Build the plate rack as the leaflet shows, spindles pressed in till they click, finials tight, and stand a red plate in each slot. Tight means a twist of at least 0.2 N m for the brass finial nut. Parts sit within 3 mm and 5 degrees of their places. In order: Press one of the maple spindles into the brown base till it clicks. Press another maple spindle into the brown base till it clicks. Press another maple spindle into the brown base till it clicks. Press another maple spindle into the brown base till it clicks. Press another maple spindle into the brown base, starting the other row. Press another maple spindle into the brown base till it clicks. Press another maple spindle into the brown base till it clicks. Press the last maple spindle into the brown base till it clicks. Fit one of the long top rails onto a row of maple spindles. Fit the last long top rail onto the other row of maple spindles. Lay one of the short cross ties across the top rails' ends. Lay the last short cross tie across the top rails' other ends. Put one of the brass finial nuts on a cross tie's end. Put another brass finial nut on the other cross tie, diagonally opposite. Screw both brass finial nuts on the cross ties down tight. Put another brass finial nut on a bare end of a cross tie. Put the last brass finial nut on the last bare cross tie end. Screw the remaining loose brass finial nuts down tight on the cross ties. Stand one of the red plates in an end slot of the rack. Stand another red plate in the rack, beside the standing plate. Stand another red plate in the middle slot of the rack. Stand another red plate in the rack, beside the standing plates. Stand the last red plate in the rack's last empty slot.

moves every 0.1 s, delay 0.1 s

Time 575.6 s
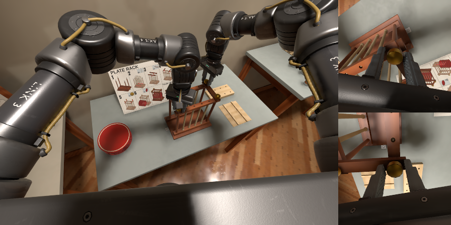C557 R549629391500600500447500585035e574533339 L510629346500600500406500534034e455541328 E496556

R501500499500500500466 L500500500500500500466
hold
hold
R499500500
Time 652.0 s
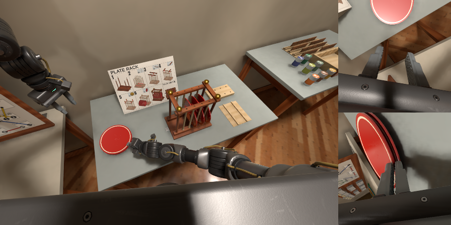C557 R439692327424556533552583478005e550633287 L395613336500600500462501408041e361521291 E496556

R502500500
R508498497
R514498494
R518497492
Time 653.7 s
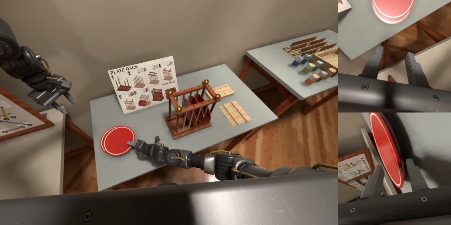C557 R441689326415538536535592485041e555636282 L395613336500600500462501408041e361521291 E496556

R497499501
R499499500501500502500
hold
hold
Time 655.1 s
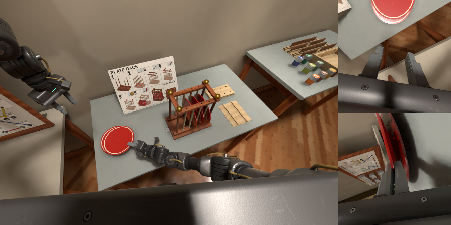C557 R440689327412529538526596489004e552636281 L395613336500600500462501408041e361521291 E496556

R504489498
R509478496500501502500
R519467491497503505500
R527462486494505509500
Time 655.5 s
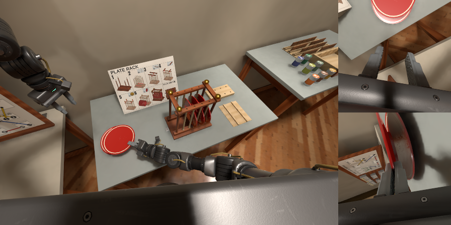C557 R442683326412529538526596488004e556636281 L396614336500600500462500408041e361521291 E496556

R535466482488508515500
R537474480484511520500
R538482479481514522500
R537486480481514522500
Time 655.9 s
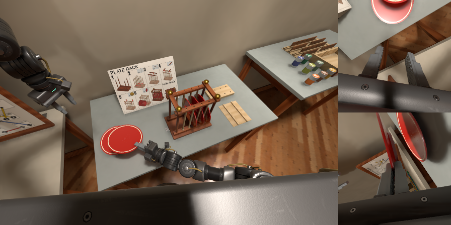C557 R456671318413519545503595467004e573639271 L395613336500600500462500408041e361521291 E496556

R538488480481514522500
R538488480481514523500e521500454
R538489480480514523500
R538489480480514522500
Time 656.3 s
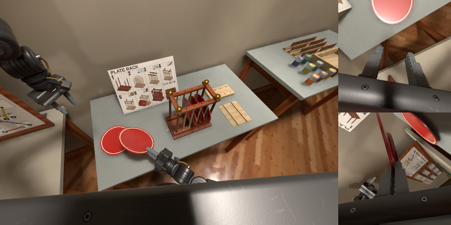C557 R472666311420508559468578446004e583641251 L395613336500600500462500408041e361521291 E496556

R539489480481514522500
R538489479481514522500
R539490480481514522500
R541490481481514522500
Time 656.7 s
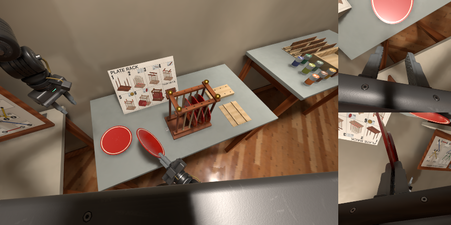C557 R488662302431505572437546437004e590638232 L395614336500600500462500408041e361521291 E496556

R546491484482513521500
R551493488483512519500
R554496496487510516500
R554498503491507512500e533481493
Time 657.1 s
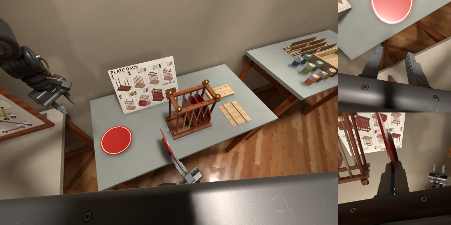C557 R507659297444508582418509443004e598631215 L395613336500600500462501408041e361521291 E496556

R554501512496504507500e536483506
R552502517499502503500e536483512
R550503520
R547503519
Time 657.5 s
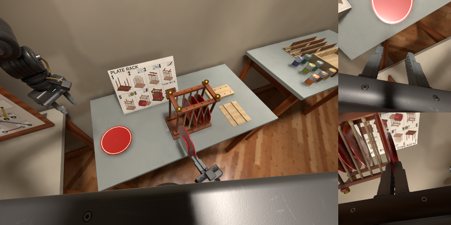C557 R529660301448510585415498448004e612623215 L395613336500600500462500408041e361521291 E496556

R537502514
R526501510
R513500505
hold
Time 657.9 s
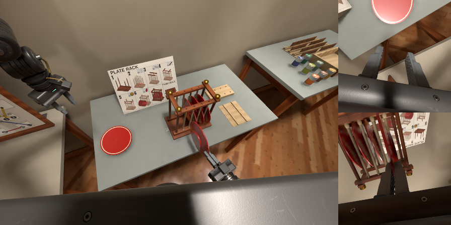C557 R543661307448509585415498448004e622618220 L395614336500600500462500408041e361521291 E496556

hold
hold
hold
hold
R500499500502500501500
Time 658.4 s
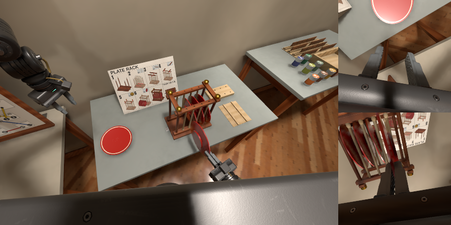C557 R543661307448510585415499448004e623617220 L395614336500600500462500408041e361521291 E496556

R500500500
hold
hold
hold
R496503508501501501500
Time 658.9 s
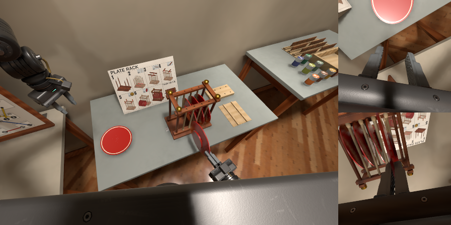C557 R543661307448509585415499448004e622618220 L395614336500600500462500408041e361521291 E496556

R491506518501502501500
R487507529501503501500
R485505536500502501500
R484502539
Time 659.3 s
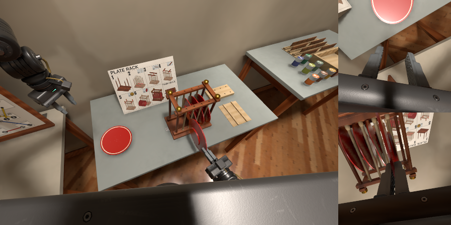C557 R540663314450508586413498450004e618622223 L395613336500600500462501408041e361521291 E496556

R485499538
R486499536
R486501537
R486504536e485512529
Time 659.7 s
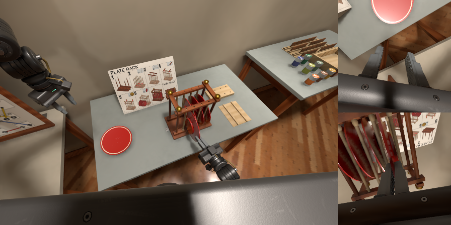C557 R534663330450507587413498451004e611629233 L395613336500600501462501408041e361521291 E496556

R486507535
R488509527
R491511519
R493513513
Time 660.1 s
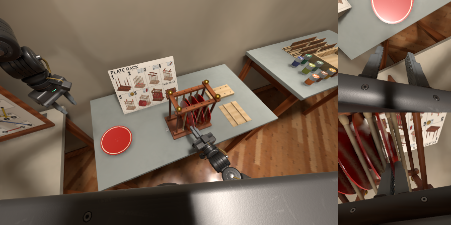C557 R528664343451506587413498451004e605634243 L395614336500600500462501408041e361521291 E496556

R495513510
R497513505
R499513501
hold
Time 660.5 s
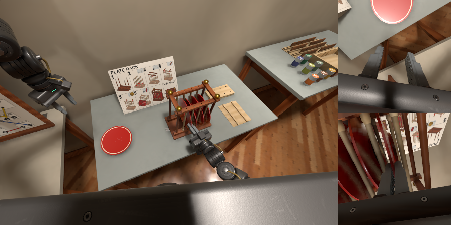C557 R526666349451505587413498451004e600636248 L395613337500600501462501408041e361521292 E496556

hold
hold
R500511500495500498510
R499511500495500498509
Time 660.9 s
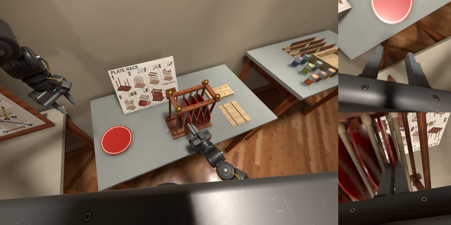C556 R526667349451504587413498451004e600636248 L395613337500600501462501408041e361521292 E496556

hold
hold
R503501495
R507500484
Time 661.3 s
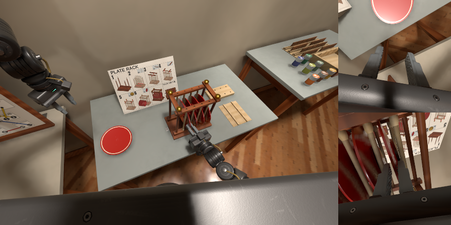C557 R526669348451508587413498451013e600636247 L395614336500600500462500408041e361521291 E496556

R510499472
R511499463501499499500
R500498462504496495540
R481496466509492489540
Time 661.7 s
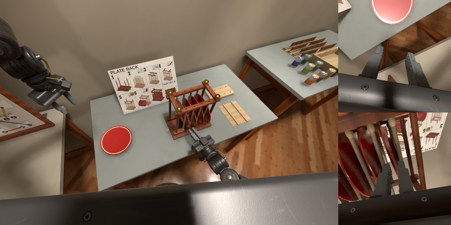C557 R529669339450509586413498450013e604633240 L395613336500600500462501408041e361521291 E496556

R463493473513488484540
R452493477516486480540
R448494481517485479537e493505520
R447497484517484478500e490506525
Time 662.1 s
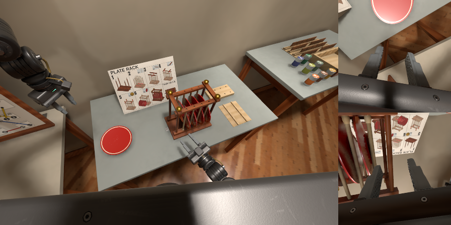C557 R517667327440507579424525440053e605633239 L395614336500600500462501408041e361521291 E496556

R448501490517484478500
R448504494517484478500
R448507498516484478500
R448509500516483478500
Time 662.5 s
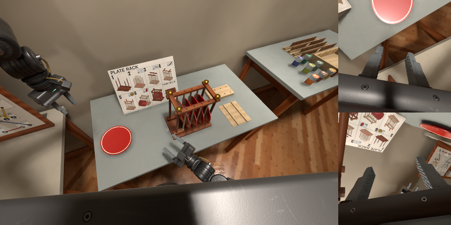C557 R495667322426510567451560437075e599636250 L395613336500600500462501408041e361521291 E496556

R449510502516484478500
R450510503517484478500
R449511503517484477500
R450511503516484477500
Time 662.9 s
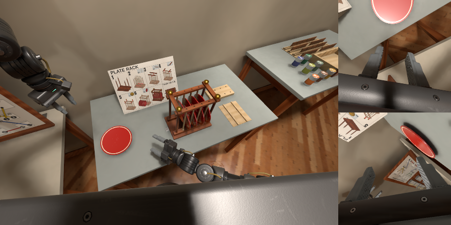C557 R474671322417520552487584447075e588638264 L395614336500600500462501408041e361521291 E496556

R451511503516484478500
R452511503516484478500
R459510503514486481500e462491535
R470506502510490486500e471491526
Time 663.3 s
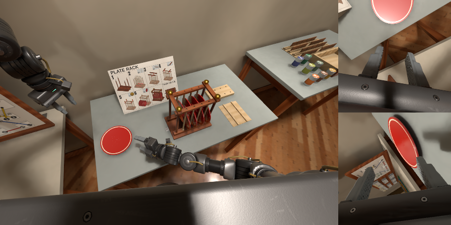C557 R453676323416536540525592470075e572637280 L395614336500600500462501408041e361521291 E496556

R483504501506494492500
hold
hold
R501499500500500499500
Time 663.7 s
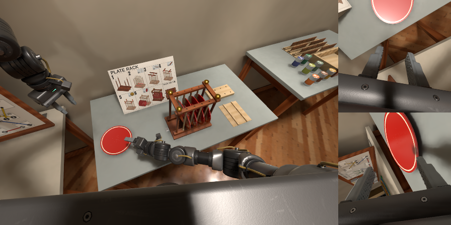C557 R445678324417543535540590483075e564634287 L396614336500600500462501408041e361521291 E496556

hold
R499500500500500500500
hold
hold
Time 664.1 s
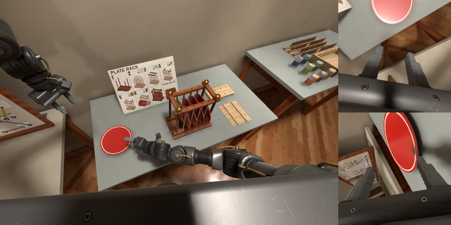C557 R445678324417544535541590483075e563634287 L395614336500600500462501408041e361521291 E496556

R501499500
L501502500
R500499500e503507502 L500507500e501507501
Re504512504 L500513500e501513500
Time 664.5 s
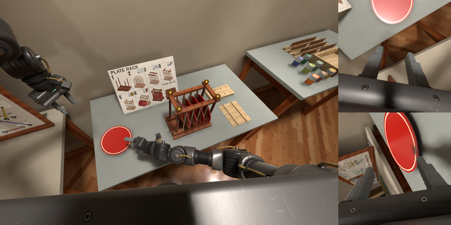C557 R445677324417544535540590483075e563634287 L395614336500600500462501408041e361521291 E496556

Re505516505 L500516500e500517500
Re504515504 L500516500e500517500
R500500500e503514503 L500515500e500516500
R501500500e503511503 L500512499e500513501
